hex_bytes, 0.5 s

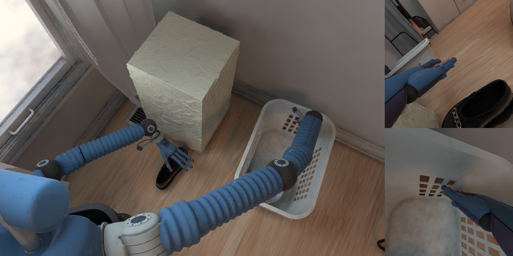R 510 1540 619, -46 86 -21, 79 51 35, 46, tips 78 101 98, 35 155 117, 5 168 123, -24 160 116. L -160 1541 497, 4 98 -20, -87 13 48, 54, tips 78 -101 98, 37 -164 106, 6 -175 115, -25 -167 107. Camera 1713, -2 91 40, 100 2 0

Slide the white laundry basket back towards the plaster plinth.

8408557D48008007FF8C680080080080D8107CF80580F7F78008008007F680B80A8008007FF897800800800800800800800800800800800800
